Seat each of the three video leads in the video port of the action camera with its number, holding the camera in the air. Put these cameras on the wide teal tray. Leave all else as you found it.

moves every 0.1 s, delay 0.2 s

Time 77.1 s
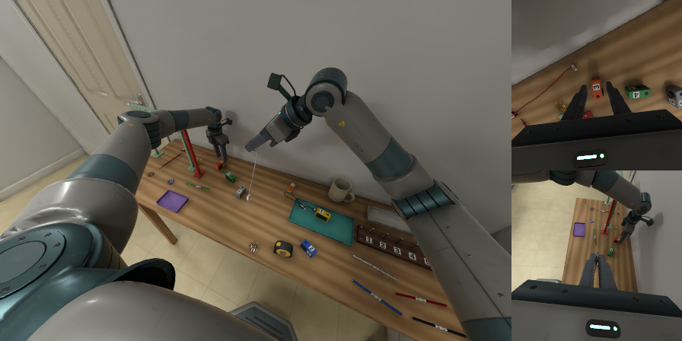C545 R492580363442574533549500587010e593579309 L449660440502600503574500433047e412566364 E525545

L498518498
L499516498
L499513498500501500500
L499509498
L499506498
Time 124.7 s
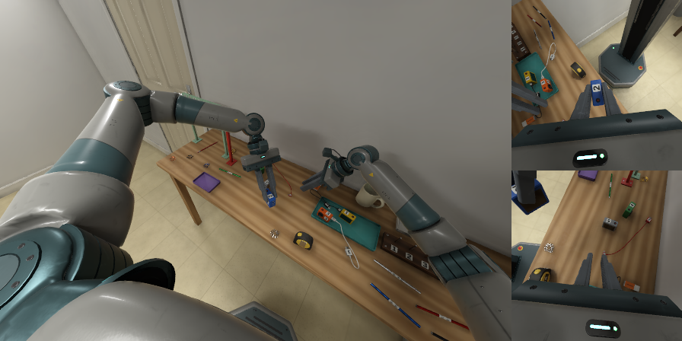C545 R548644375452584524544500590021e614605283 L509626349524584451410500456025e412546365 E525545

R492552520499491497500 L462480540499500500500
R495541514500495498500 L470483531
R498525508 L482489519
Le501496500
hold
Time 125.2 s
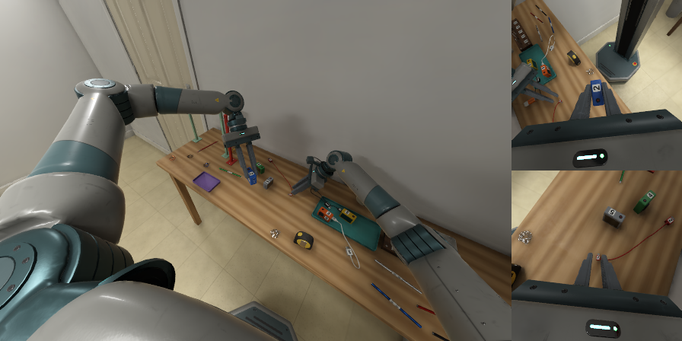C545 R544665385452586514529501596021e599605293 L493617367525582449410500456025e402544361 E525545

hold
hold
hold
hold
hold
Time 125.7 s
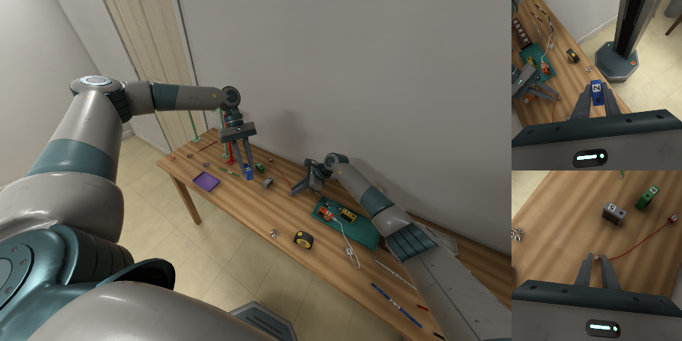C545 R543668386452587514529500596021e597606294 L490615369525582449410500456025e401543361 E525545

R501498498 L502499498
hold
L502499498
hold
hold
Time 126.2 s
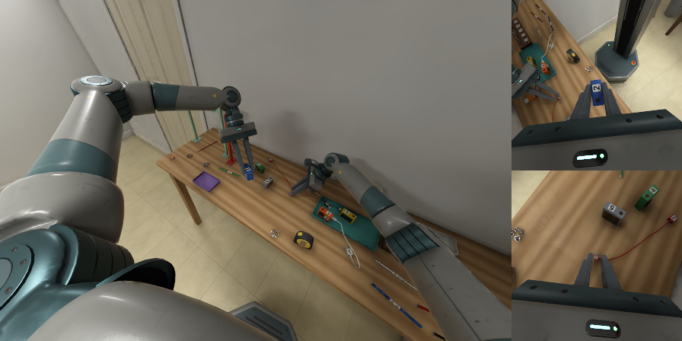C545 R544668386452587514529500596021e597605294 L490615369525582449410500456025e402543361 E525545

R500504499500499500500
R499510499
R499513499
R499512498
R499509498
R500507498
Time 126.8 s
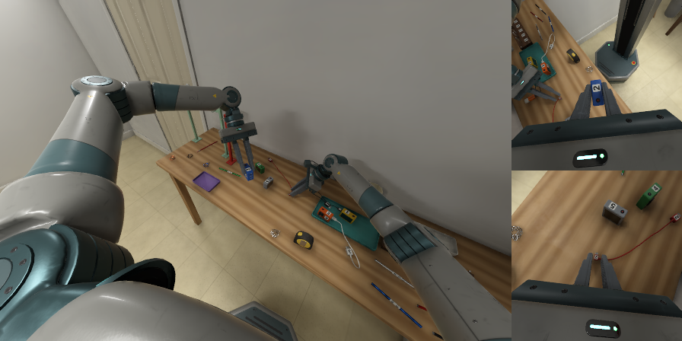C545 R543671387452587514528500596021e596606294 L491615369525582449410500456025e402543361 E525545

R500505499
R500503499
hold
hold
R500499498500500501479
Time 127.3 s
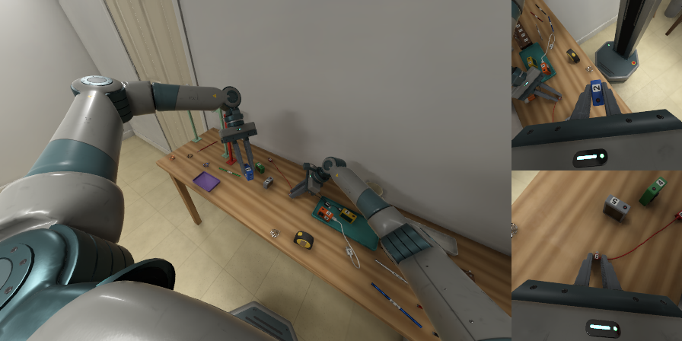C545 R543674387452587514528500596021e594607294 L491615369525582449410500456025e402543361 E525545

hold
hold
hold
hold
hold
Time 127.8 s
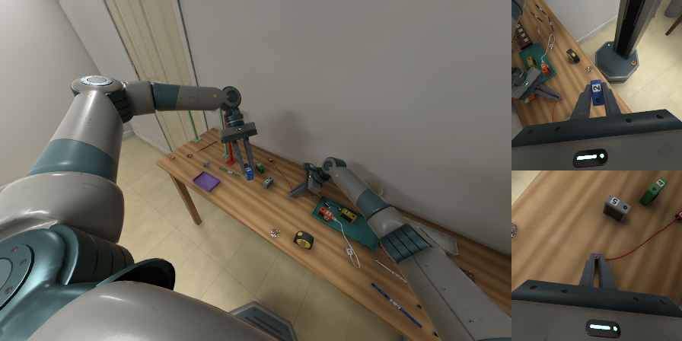C545 R543674387452586514528501596010e594607294 L491615369525582449410500456025e402543361 E525545

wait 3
R501500498
hold
hold
R500486498
R500471499
R497451504501501499500
R495439507501503500500e505477512
R492432512501505500500e502473514
R490430513500506500500e498471517
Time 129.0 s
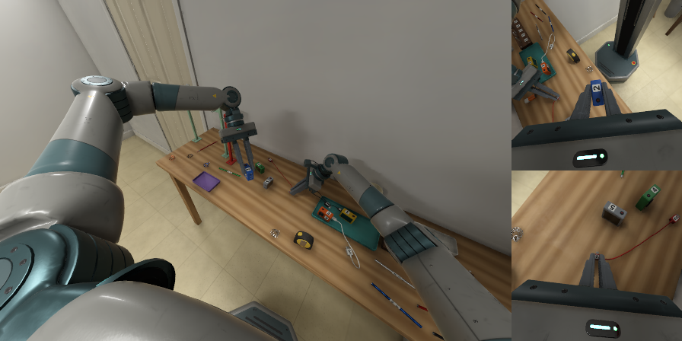C545 R543667387452587514528500596010e597605294 L491615369525582449410500456025e402543361 E525545

R489429515501506500500
R489429516501507500500
R489429517501507500500
R489429517501507500500
R488429516501507500500
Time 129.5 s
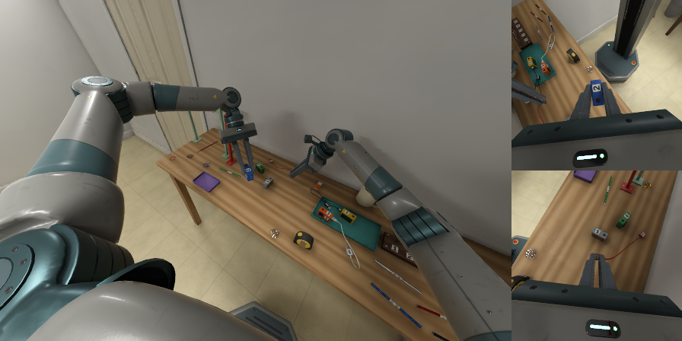C545 R539640393454587519536499593010e598594300 L491616369525582449410500456025e402543361 E525545

R489429516501507500500
R490429514501507500500
R492429511501507500500e487458517 L502497498
R499430501501507500500e495462512 L511490498501498500500
R505433489501507500500e505471504 L523481498502496500500
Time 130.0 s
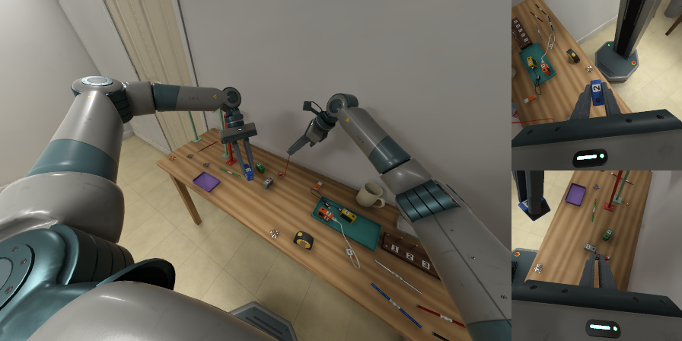C545 R534612400456586524545498589010e595577308 L491616369525582449410500456025e402543361 E525545

R517443472501507500500e524481493 L538471499502494500500
R527455458501507500500e537492484 L550463499503492500500
R534470447501507500500e546505475 L556458499503490500500
R537480441501507500500 L558455499503490500500
R537487438500507500500 L558455500503490499500
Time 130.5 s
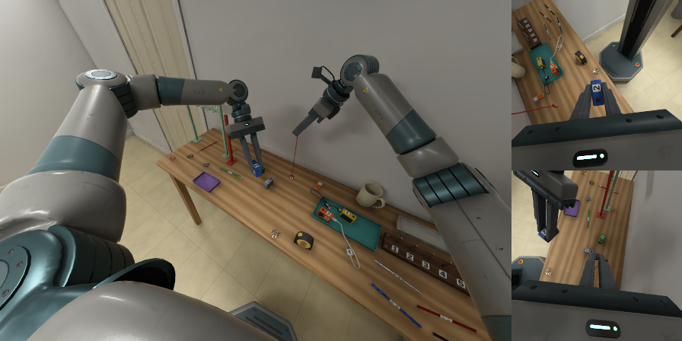C545 R538587395459586530554496584010e601567308 L501609369527583452413501451025e408539362 E525545

R537489438500506500500 L557455500503490499500
R538490437499506500500 L558456499503489499500
R538491437499506500500 L558456497503489500500
R538491436500507500500 L560458494503489500500e546471501
R535491439500506500500e544494455 L559461490503490500500e547471499
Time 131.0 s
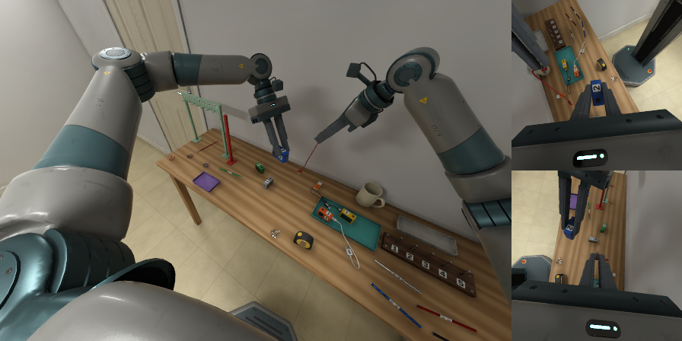C545 R552580372463586536562494578010e620571294 L523591370534585460421503439025e421529365 E525545

R522492455500505500500e532489467 L552471484503492500500e541476498
R506493475 L543482480e534482497
R492496495 L531491480501497499500e525490498
R485498506 L520496483e518496499
R487499508 L511498489500499499500
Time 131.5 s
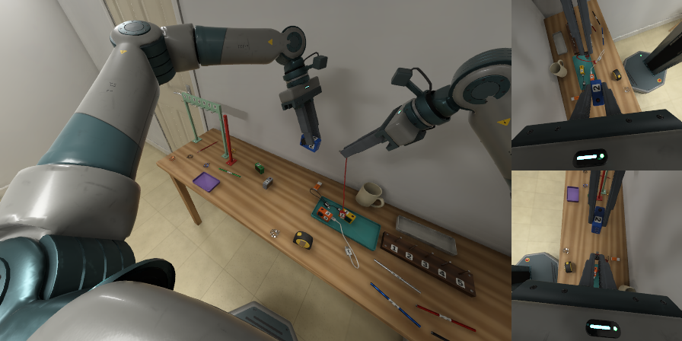C545 R563577352466585540569494572010e635570280 L545578367537587468429505430025e437518366 E525545

hold
hold
hold
hold
hold
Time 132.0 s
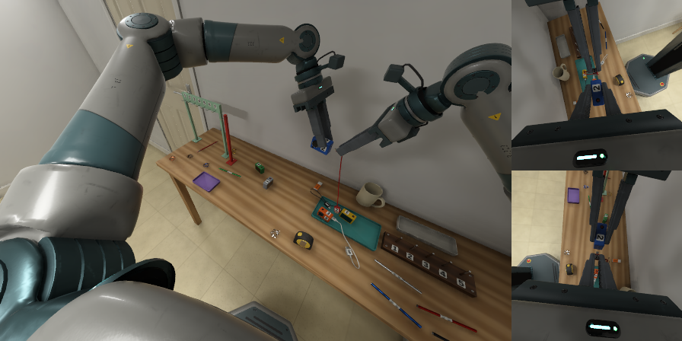C545 R560576354466586539569494572010e633569282 L551577362539587468430505429025e442516365 E525545

hold
hold
R499499500 L498499499
hold
hold
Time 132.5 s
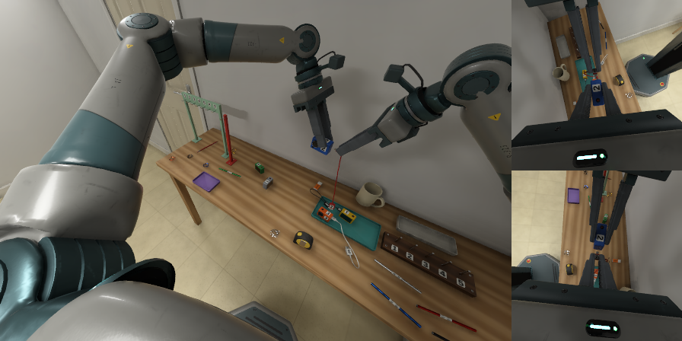C545 R560576354466586539569494572010e633569282 L551577362539587468430505429025e442516365 E525545

hold
R499499499 L499499499
hold
hold
hold
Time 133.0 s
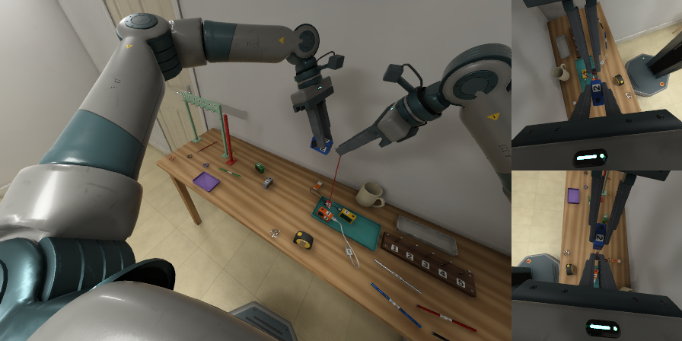C545 R560576354466586539569494572010e633569283 L551577362539587468430505429025e442516365 E525545

hold
hold
hold
hold
hold
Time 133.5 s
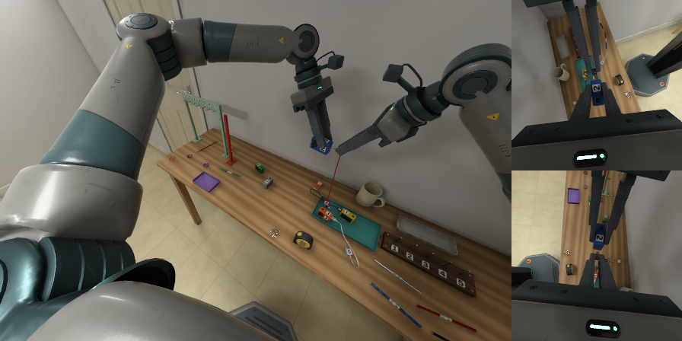C545 R560576354466586539569494572010e633569283 L551577362539587468430505429025e441516365 E525545

hold
hold
hold
hold
hold
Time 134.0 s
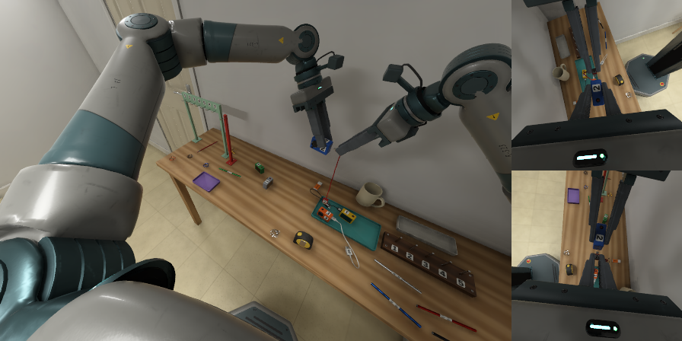C545 R560576354466586539569494572010e633569283 L551577362539587468430505429025e441516365 E525545

hold
hold
hold
hold
hold
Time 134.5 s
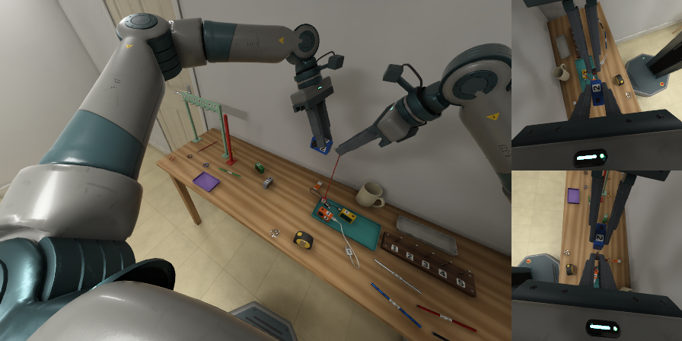C545 R560576354466586539569494572010e633569283 L551577362539587468430505429025e441516365 E525545

hold
hold
hold
hold
hold
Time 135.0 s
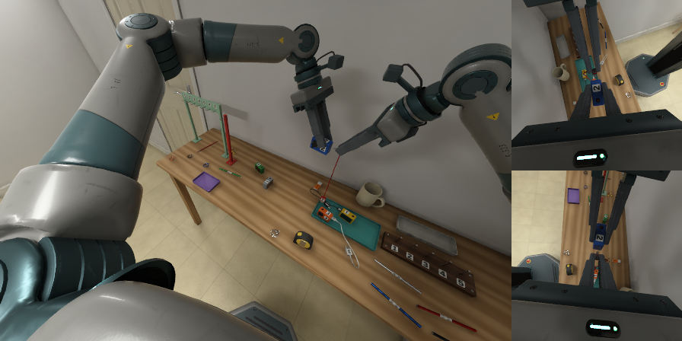C545 R560576354466586539569494572010e633569283 L551577362539587468430505429025e441516365 E525545

hold
hold
hold
hold
hold
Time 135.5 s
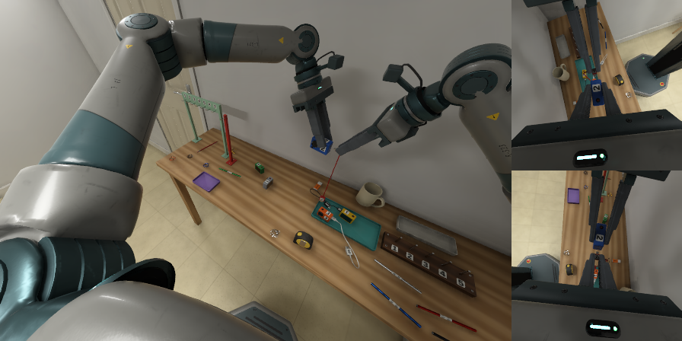C545 R560576354466586539569494572010e633569283 L551577362539587468430505429025e441516365 E525545

hold
hold
hold
hold
R498498501500502498500
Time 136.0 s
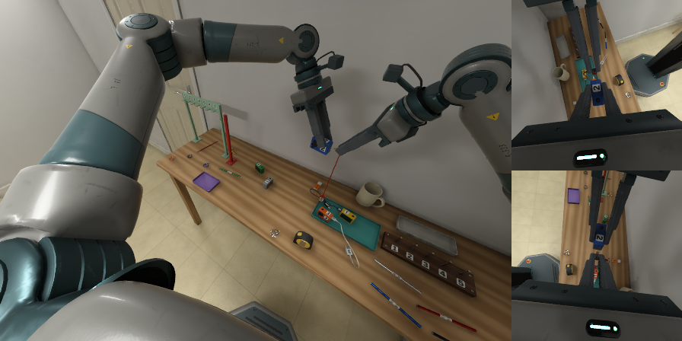C545 R560576354466586539569494572010e633569283 L551577362539587468430505429025e441516365 E525545

R497497502500503496500
R495497503
R496497503
R497498502
hold
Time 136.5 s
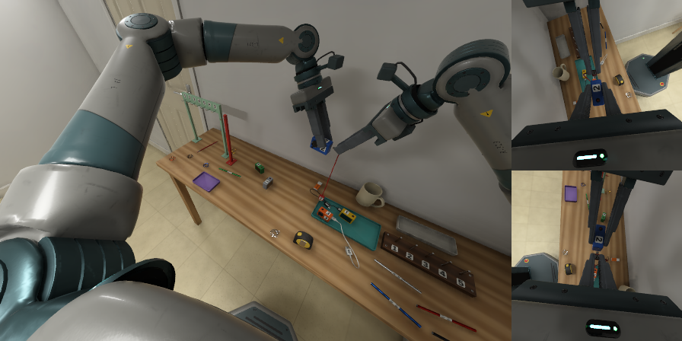C545 R559576355470587540570492571010e632567284 L551577362539587468430505429025e441516365 E525545

hold
hold
hold
hold
hold
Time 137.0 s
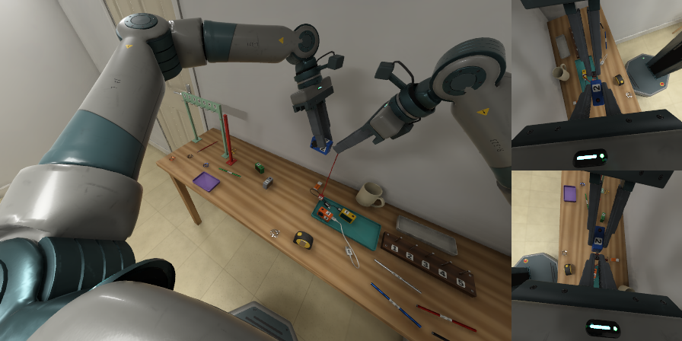C545 R558576356470587540570492571010e631566285 L551577362539587468430505429025e441516365 E525545

hold
R498499500
R497499501
R496499502
R496499502
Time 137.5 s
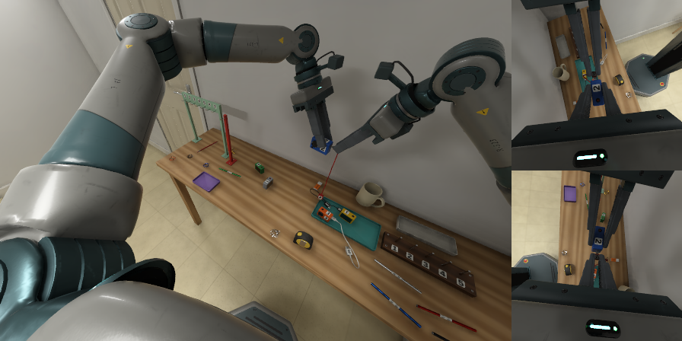C545 R558576356470587540570492571010e631566285 L551577362539587468430505429025e441516365 E525545

R495499503501500501500
R493499504
R492499506502499502500
R491499507502499503500
R491499507503499503500
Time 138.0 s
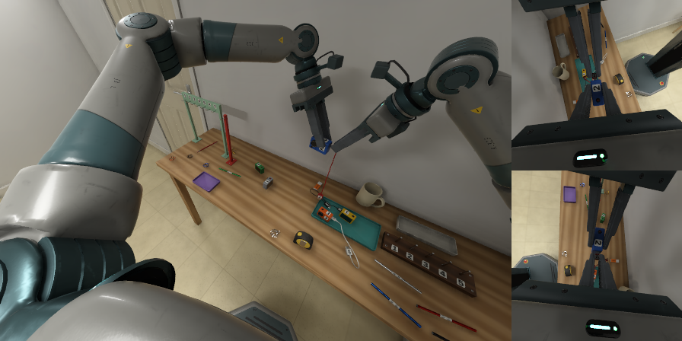C545 R557576357470587540570492571010e630566286 L550577363538587469430505429025e441516365 E525545

R492499506
hold
hold
hold
hold
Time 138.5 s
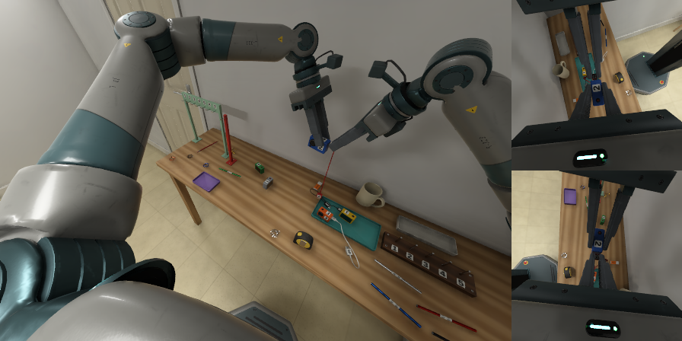C545 R556576359469586540570492571010e629567287 L550577364538588470430506429025e441515364 E525545

hold
hold
R497499500501500501500
R500499497500500500500
R502499495500500499500
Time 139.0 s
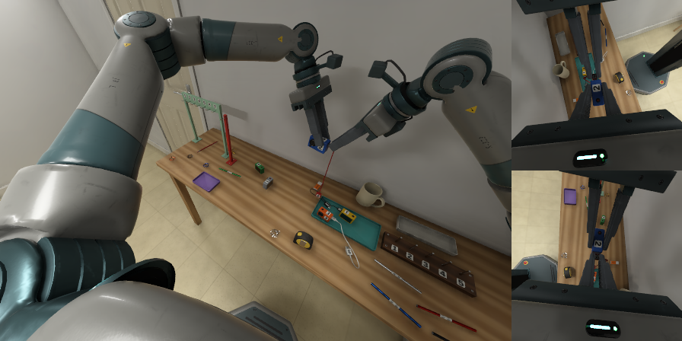C545 R556576359469586540570492571010e629567287 L550577364538588470430506429025e441515364 E525545

R503499494499500499500
R503499495
hold
R500500499
R498500500501500500500
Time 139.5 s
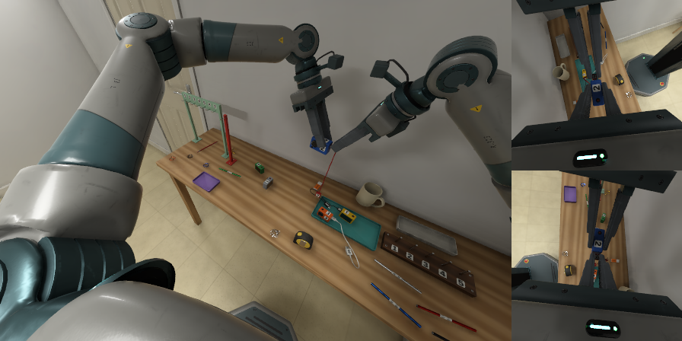C545 R557576357470587539570492571010e630566287 L551577362539587469430505429025e441516365 E525545

hold
hold
hold
R496499503502499501500
R493499506503499502500
R490499508503499503500
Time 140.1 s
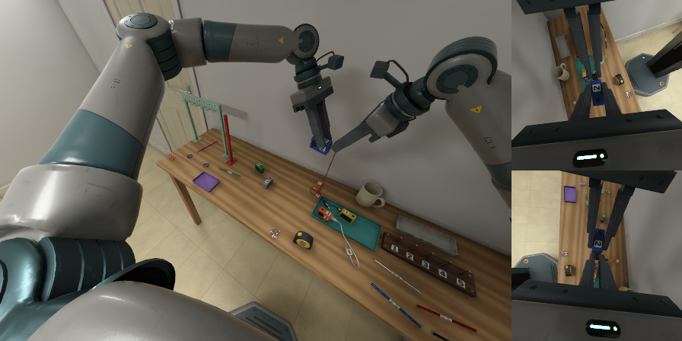C545 R557576357470587539570492571010e630566287 L551577362538587469430506429025e441516365 E525545

R488499509504499504500
R488499509504499504500
R488498509504499504500
hold
hold
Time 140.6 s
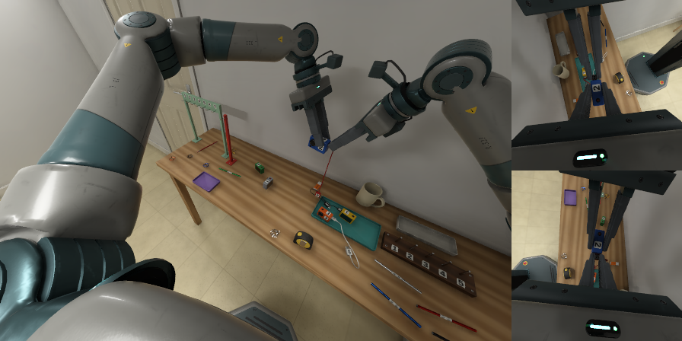C545 R555576359468586541570492571010e629567287 L550577364538588470430505429025e441515364 E525545

hold
hold
hold
hold
R496499500502500501500
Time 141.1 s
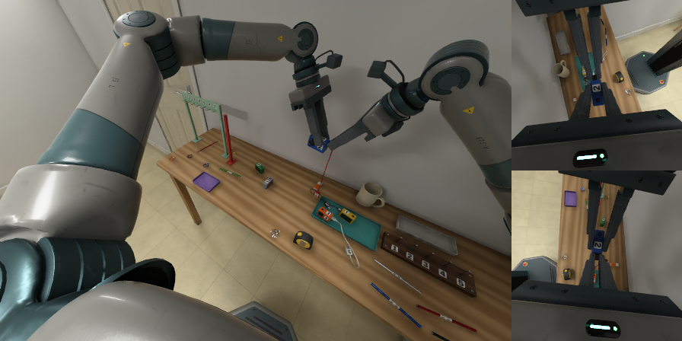C545 R555576360468585541570492571010e629567287 L549577364537588470430505428025e441515364 E525545

R500499496500500500500
R503499493499500499500
R505499492499500498500
R504499494
R502500496499500499500
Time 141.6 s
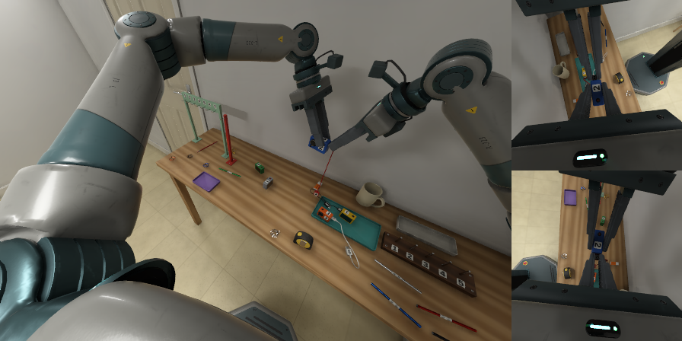C545 R556576359468586540570492571010e629566287 L550577363538587469430505429025e441515364 E525545

R500500498
R499499499500500500500
R498499500
hold
hold
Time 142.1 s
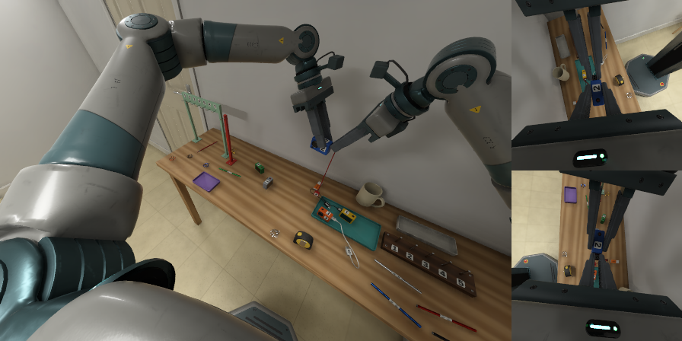C545 R557576358470587540570492571010e630566287 L551577362539587468430505429025e442516365 E525545

hold
R499499499500500501511
hold
hold
hold
R502493496
